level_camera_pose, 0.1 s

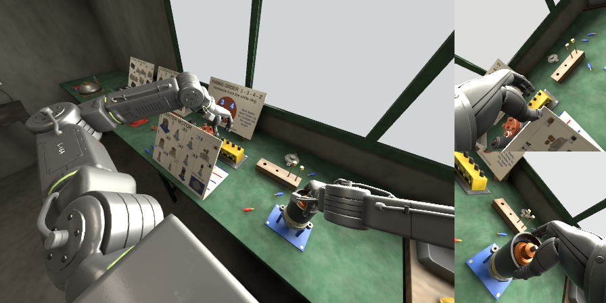R 247 444 226, 0 100 2, 41 -1 91, 74, tips 13 -2 105, 20 86 105, 5 84 106, -8 36 47, -18 35 43. L -19 344 454, 0 100 0, -76 0 -65, 36, tips 12 -15 104, 20 -64 105, 5 -64 105, -9 -34 56, -17 -33 50. Base. Camera 661, 0 71 71, 100 0 0
R562611306500600502541499591074t500500500i500500500m500500500r500500500l500500500 L495586363500600500424500435036t500500500i500500500m500500500r500500500l500500500 B500500500

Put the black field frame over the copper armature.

R562611306500600502541499591059t501535496i498484503m501482499l501499500 Lt500501500m500499500
